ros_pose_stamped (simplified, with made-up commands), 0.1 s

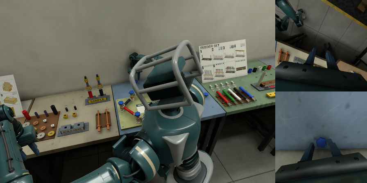R 579 -418 42, 0 0 -100, 45 89 0, 47. L 371 449 267, 0 -1 -100, 43 90 -1, 33. Base. Camera -190 444 822, 52 -59 -62, -78 -62 -6
right_pose: {position: {x: 0.5794, y: -0.4184, z: 0.0417}, orientation: {x: 0.232, y: 0.973, z: 0.001, w: 0.001}}
right_gripper: {position: 0.0473}
left_pose: {position: {x: 0.3714, y: 0.4489, z: 0.2673}, orientation: {x: -0.222, y: -0.975, z: 0.003, w: 0.002}}
left_gripper: {position: 0.0329}
base: {forward: 0.0000, left: 0.0000, turn_left: 0.000}

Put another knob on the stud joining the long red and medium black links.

right_pose: {position: {x: 0.5794, y: -0.4183, z: 0.0377}, orientation: {x: 0.235, y: 0.972, z: 0.001, w: 0.001}}
left_pose: {position: {x: 0.3711, y: 0.4491, z: 0.2672}, orientation: {x: -0.222, y: -0.975, z: 0.003, w: 0.002}}
